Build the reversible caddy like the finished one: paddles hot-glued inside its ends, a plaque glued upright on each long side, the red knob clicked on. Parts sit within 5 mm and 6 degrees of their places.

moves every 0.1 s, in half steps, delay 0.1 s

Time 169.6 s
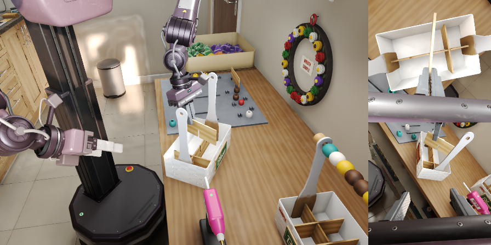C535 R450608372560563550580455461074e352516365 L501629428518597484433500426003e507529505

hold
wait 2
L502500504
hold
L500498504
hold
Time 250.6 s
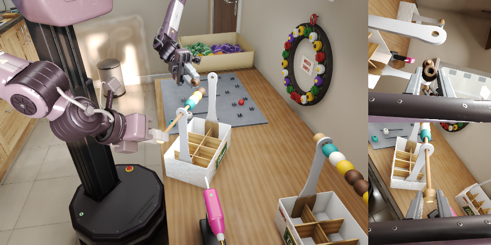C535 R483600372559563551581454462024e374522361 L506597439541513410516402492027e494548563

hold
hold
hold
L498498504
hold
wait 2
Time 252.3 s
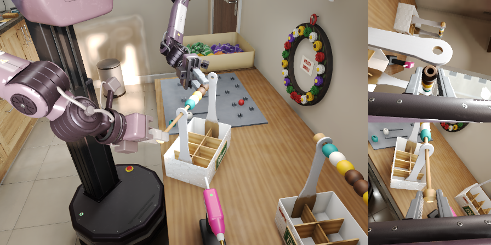C535 R483600372559563551581454462024e374522361 L512599432541513410516402492027e496550557

L488498478e506508474
L486498476
L488498480498500502500
L492500488
hold
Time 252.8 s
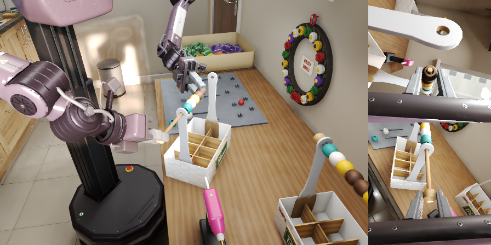C535 R483600372559563551581455462024e374522361 L509599426541513410516402493027e496553552

hold
hold
hold
L498498502500500500511
hold
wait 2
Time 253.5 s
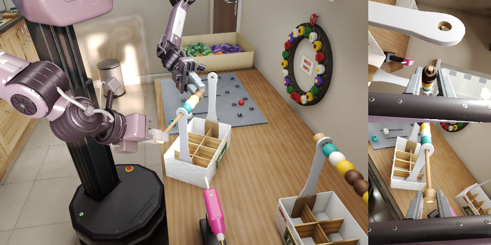C535 R483600372559563551581455462024e375522361 L509599426541513410517402493035e496553552

hold
hold
hold
L494498508
L486496516
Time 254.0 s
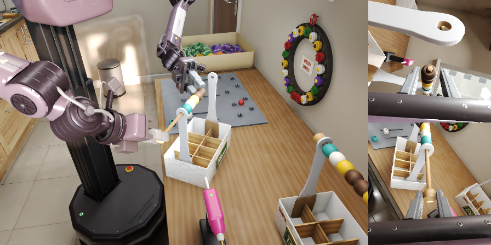C535 R483600372559563551581455462024e374522361 L509599426541513410517402493038e496553553

L478500536504498500500
L475504556506494502504
L479514582512488506500
L483528604520484512500
L492538618524478518500e487464560
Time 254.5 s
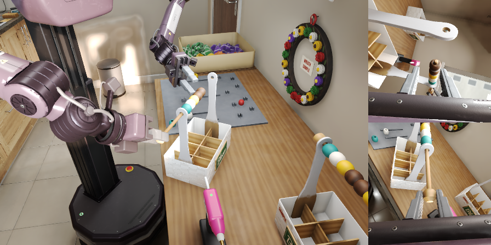C535 R483600372559563551581454462024e374522361 L503604448548528417525405482042e492549565

L498546622526474524500
L502552624530472528500
L502554626534472532500
L504556626536472534500
L504556624540472535500
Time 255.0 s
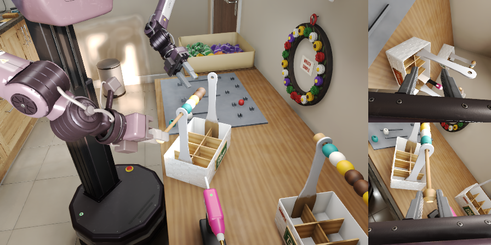C535 R483600372559563551581455462024e375522361 L504617479554561442553422467042e488535581

L502556624542476533500
L504556622544478531500
L504554622548480527500
L504550624552482521500
L502548628554484515500
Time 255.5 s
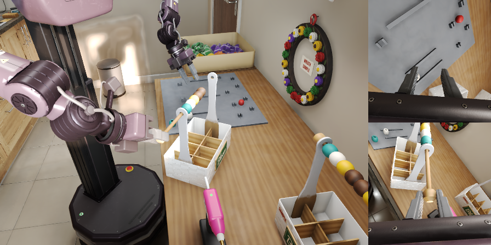C535 R483600372559563550581455462024e375522361 L505633513541590488578458454042e486523587

L502548632558486511500e524528472
L504546632560486505500
L506542630558486497500
L502542630556484495500
L500542628552484495500
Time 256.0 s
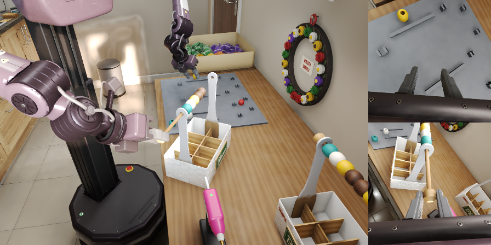C535 R483600372559563550581455462024e375522361 L506645550537583542586486452042e491534579

L500542620546484497500
L500540612538484499500
L499532586528486500500
L499522556516490502500
L498512528508494502500
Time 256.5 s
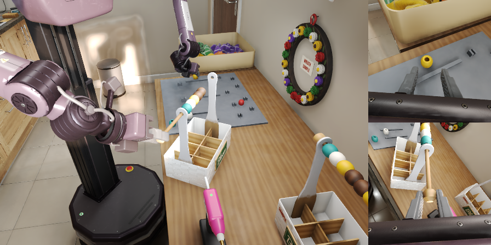C535 R483600372559563550581455462024e375522361 L507654576530565570592499461042e489546572

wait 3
L498500500
hold
hold
L498500500
hold
L498500500
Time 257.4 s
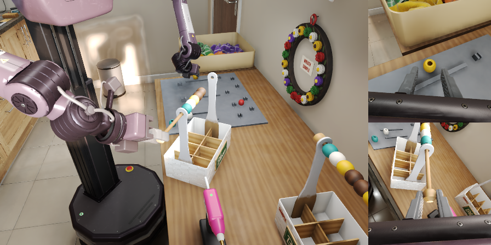C535 R483600372559563550581455462024e375522361 L507655577529564571592500462042e489547572

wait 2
L500504506498496500500
L504510512498490500500
L508514518498486500500
L508518522498488500500
L506520522498492500500e506502492
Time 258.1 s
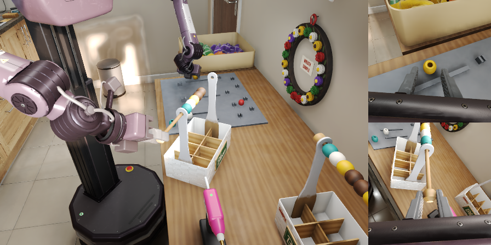C535 R483600372559563550581455462024e375522361 L508657580523565572595500469042e489547571

R498498502 L502518520
L502510514
L500506510
hold
hold
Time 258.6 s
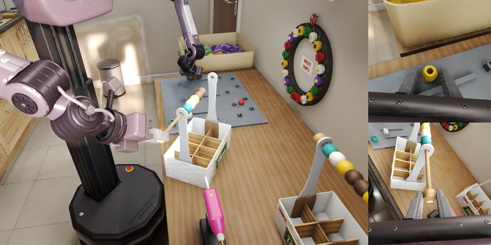C535 R483600372559563550581455462024e375522361 L509661584522566572596500471042e489547571

hold
L498500500500500500481
hold
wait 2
L500498500
hold
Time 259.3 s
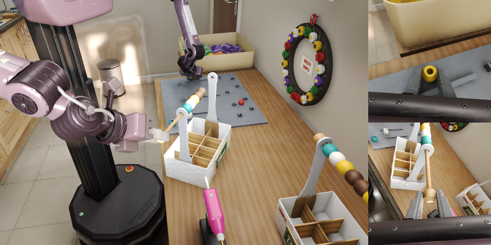C535 R483600372559563550581455462024e375522361 L509661584522566572596500471027e489547571

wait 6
R496498500
hold
hold
hold
R500498504 L498492500
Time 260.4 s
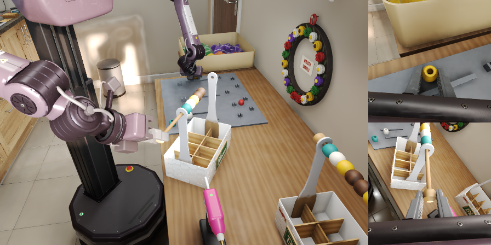C535 R483600372559563550581455462024e374522361 L509661584522566572596500471027e489547571

R502498508502498500500 L498480494498500500500
R504498512 L500466476494504498500
R506498514502500498500 L501454452488508496500
R504498516 L501448420480512494500
R502498514 L503444394474516492500
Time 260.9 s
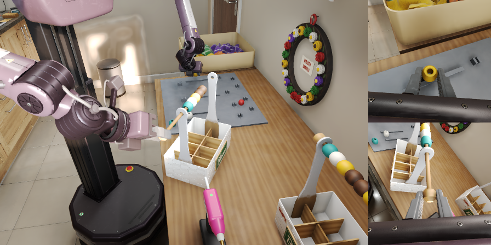C535 R484600375559562552581455462024e375523361 L510651573527572564594495466027e490540576

R502498508 L502446380468518492500
L502450374462520493500
L500454370458522489500
L498456372456522489500
L494462386458522489500
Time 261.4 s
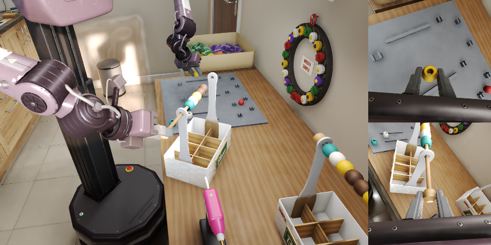C535 R485600376559562552581455462024e376523361 L510638537543586528585472455027e490530582

L495466400460522489500
L495468408462520489500
L495468414464520486500
L495470422466520486500
L495470426468520486500
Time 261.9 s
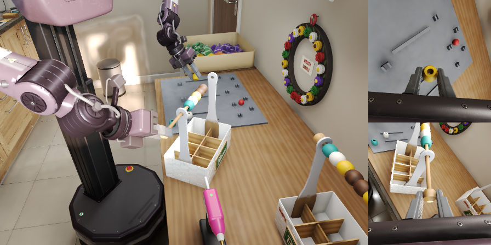C535 R485600376559562552581455462024e376523361 L508629512554583489572447454027e487524586

L491466412462524483500e512524482
L486454390452532477500
L486442374446540471500
L484436370448542469500
L488434370450542471500
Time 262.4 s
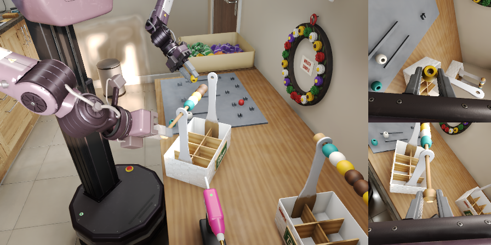C535 R485600376559562552581455462024e376523361 L505613477557550434539414468027e490534580

L492436372456540475500e523534454
L500440378462536477500e529530446
Re504494500 L510446384468530482500
L513456404474522488500
L511470434484514492500
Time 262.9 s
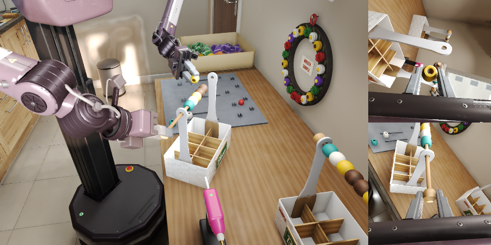C535 R485600376559562552581455462024e376522361 L507600448541517411518402489027e497541566

L506482464492508496500
L502492488
hold
hold
hold
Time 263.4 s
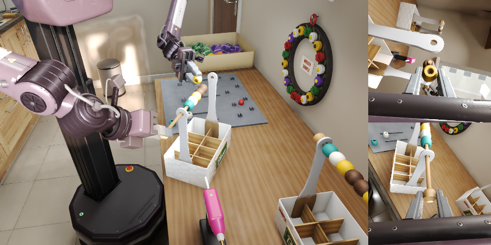C535 R485600376559562552581455462024e376522361 L508597443538514409516402492027e498542563

hold
hold
L498498504
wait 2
L500500502498500500500
hold
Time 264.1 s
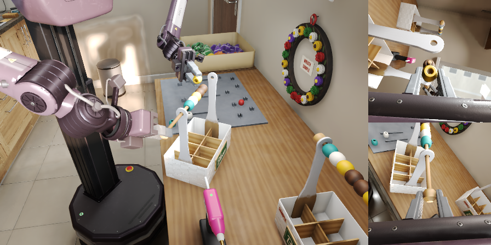C535 R485600376559562552581455462024e376522361 L508597443538514409516402492027e498542563

hold
L504498500
L512500496
L522504488
L528506484500498500500
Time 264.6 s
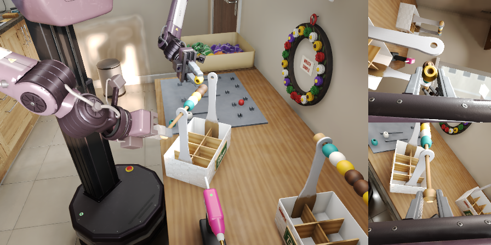C535 R485600376559562552581455462024e376522361 L511598442538513409516402493027e498543562

L524504484
L514502486
L504500488
L496500488
L492500486
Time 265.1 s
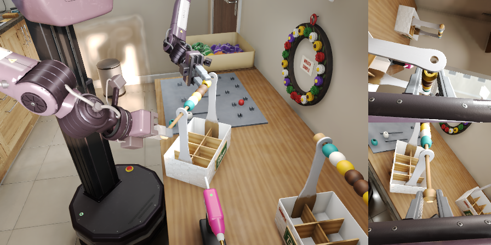C535 R485600376559562552581455462024e376522361 L514599437539513409516402493027e499545558

L490498482
L488498478
L486498476
L488498480e506506476
L492498488
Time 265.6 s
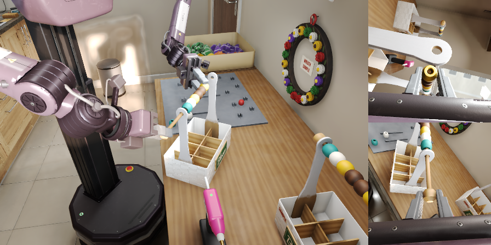C535 R485600376559562552581455462024e376522361 L512599431539513409516402493027e499547553

L496498496
hold
hold
hold
hold
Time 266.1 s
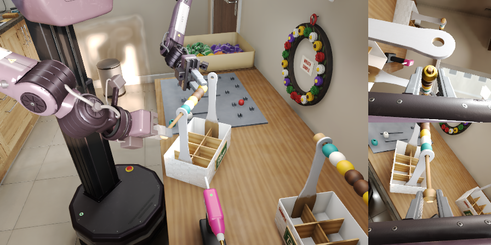C535 R485600376559562552581455462024e376522361 L511599430539513409516402493027e500547553

hold
R500498504
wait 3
L498500502500500500511
hold
L498498502
hold
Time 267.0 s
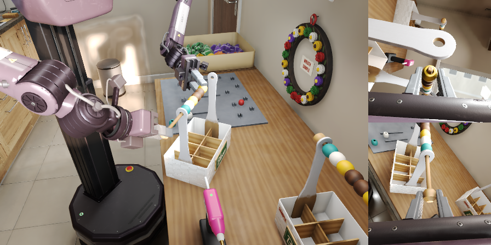C535 R485600376559562552581455462024e376522361 L511599430539513409516402493031e500547553

hold
hold
L496498504
L492496510
L484498522502502498500
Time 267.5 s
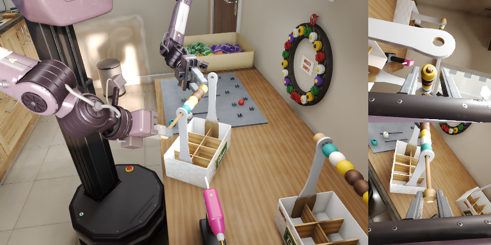C535 R485600376559562552581455462024e376522361 L510599430539513409516402493038e499547553

L474500536506506492500
L471508558516510480504
L471522580528518464500
L477536594535528452500
L485550600537534445500
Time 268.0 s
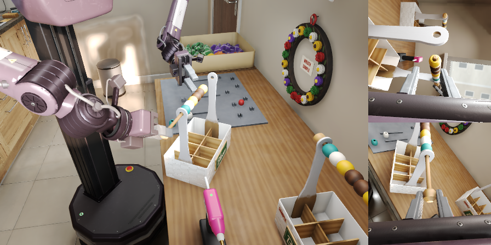C535 R485600376559562552581455462024e376522361 L504603445533521408493403476042e498538566

L489560602539538443500
L491568600539542441500
L493574594535544442500
L491582590533546442500e486490522
L491590586533548442500e490500512
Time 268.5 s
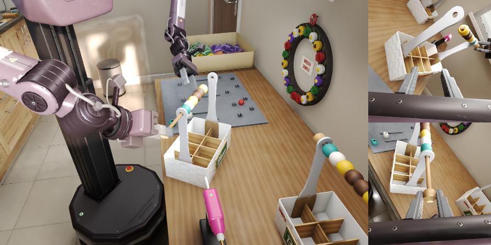C535 R485600376559562552581455462024e376522361 L502621473514541410433437461042e494529577

L491594578531550442500e498510498
L491598566527552446500e504520486
L495598554523550450500
L497584538519544458500
L498558522514532472500e506526476
